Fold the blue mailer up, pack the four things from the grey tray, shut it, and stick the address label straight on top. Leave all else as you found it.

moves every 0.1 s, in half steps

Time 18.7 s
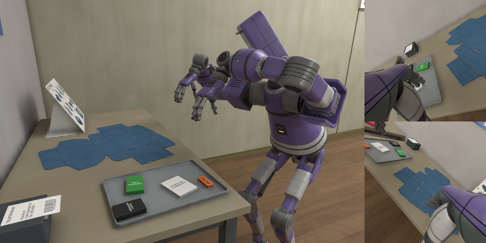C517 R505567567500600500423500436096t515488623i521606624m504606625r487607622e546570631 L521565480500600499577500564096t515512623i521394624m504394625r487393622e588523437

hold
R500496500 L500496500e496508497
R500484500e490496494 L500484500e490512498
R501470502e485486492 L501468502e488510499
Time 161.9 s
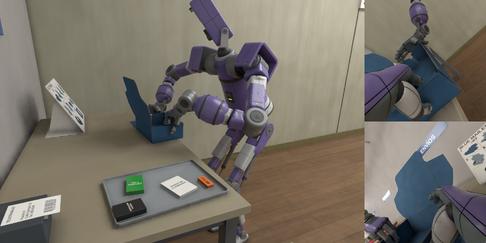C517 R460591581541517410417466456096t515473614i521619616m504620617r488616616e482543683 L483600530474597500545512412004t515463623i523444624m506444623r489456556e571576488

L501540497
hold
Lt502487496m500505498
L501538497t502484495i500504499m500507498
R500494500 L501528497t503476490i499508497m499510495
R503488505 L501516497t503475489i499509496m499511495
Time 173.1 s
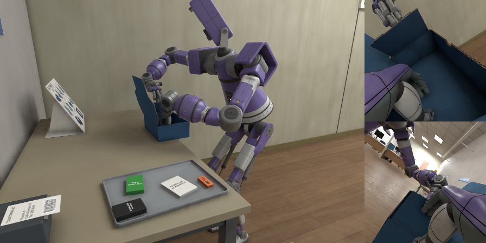C517 R464580594518589458536455419054t515512624i523580625m507582625r490540566e480513684 L474607548500600500546500411029t516474624i524430625m506430625r490460565e549575497

R522538449520504519500
R517544465523506525500
R511544477524506528500i501503500m500499500
R509546487525504530500i501503500
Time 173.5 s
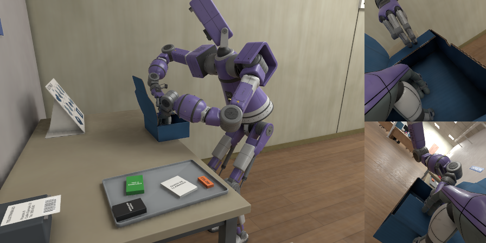C517 R468590586499597475539477411055t515512624i524581625m507583625r490540566e475509678 L474607548499600500546500411029t516474624i524430625m506430625r490460565e549575497

R507542492525502530500
R506534495527502529500i500502500
R503522496522502523500
R499510498510500513500i500500501
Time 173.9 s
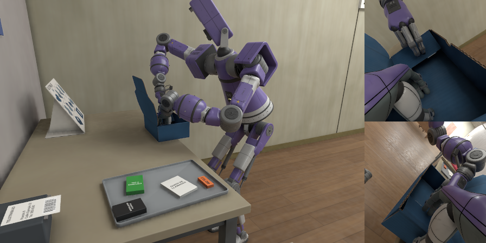C517 R469596586482598491541499409056t515512624i524584625m507582625r490540566e468493660 L475607548499600500546500411029t516473623i524429625m506429625r490460565e549575497

hold
hold
Ri500498500
R497504499t500505500i500501500m500495500
R497506499
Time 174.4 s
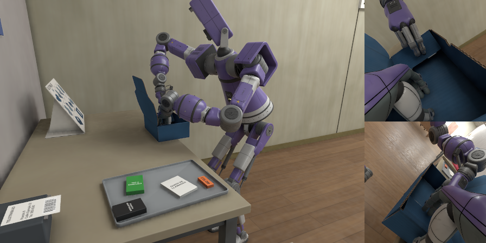C517 R469596586481598491541500409054t515513624i524584626m507581625r490540566e468492659 L475607548499600500546500411029t516473623i524429625m506429625r490460565e549575497

R497508499m499500500
R496510502t500499500
R495510503t500507499i499497499m500496499r500500499
R495508504r500500498
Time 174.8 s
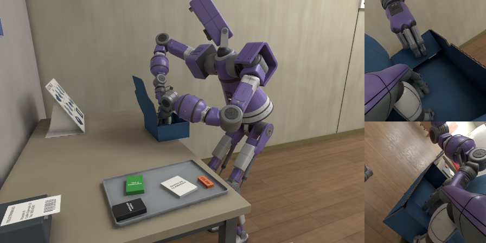C517 R468597586481598491541500409051t515516624i524584626m506581625r490540566e467493659 L474607548499600500546500411029t516473623i524429625m506429625r490460565e549575497

R496506502r500500497
Rt500505499i500497500m500494499
R498502501t500505500
Rr500500499
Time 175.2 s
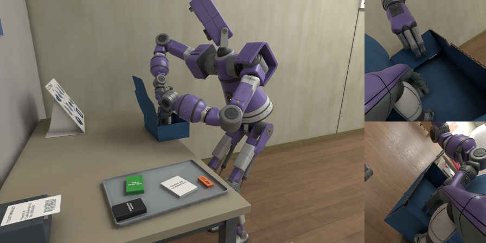C517 R468598587481598491541500409046t515519624i523582625m507579625r490540564e467494659 L474607548499600500546500411029t516473624i524429625m506429625r490460565e549575497

Rt500506500i500497500m500495500
Rm500494500
R499504498t501507499i500497500r500501499
Rt501509499i500496500m500493499
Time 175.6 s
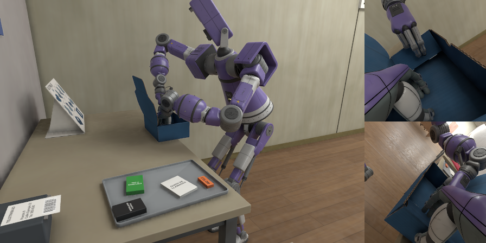C517 R468598587481598491541500409043t515520624i523579625m507577625r490541563e467494659 L474607548499600500546500411029t516473624i524429625m506430625r490460565e549575497

R498504501t501511498i500496500m500493499
R496506502t501512498i500496500m499493499r500500499
R496506502t501514497i500496499m499493498
R496506502t502514497i500495499m500492498r500500499
